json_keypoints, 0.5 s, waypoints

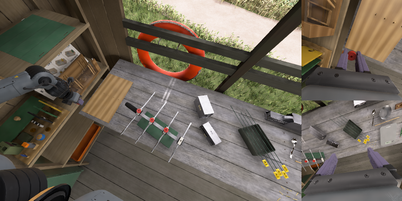R 538 -525 488, 1 1 -100, -10 -99 -1, 94. L 322 566 135, 8 13 -99, 19 -98 -11, 26. Base. Camera 217 25 799, 40 18 -90, 40 -91 0
{"right": {"points": [536.2, -525.5, 607.7, 543.7, -467.9, 488.2, 532.3, -581.3, 487.2]}, "left": {"points": [312.7, 551.0, 253.7, 326.4, 543.8, 132.5, 317.7, 588.7, 137.6]}, "base": [0.0, 0.0, 0.000]}

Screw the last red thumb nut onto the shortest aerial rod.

{"right": {"points": [536.4, -525.5, 607.8, 543.8, -467.9, 488.3, 532.5, -581.4, 487.4]}, "left": {"points": [310.1, 435.6, 283.1, 338.0, 444.3, 166.2, 327.1, 461.5, 166.7]}}
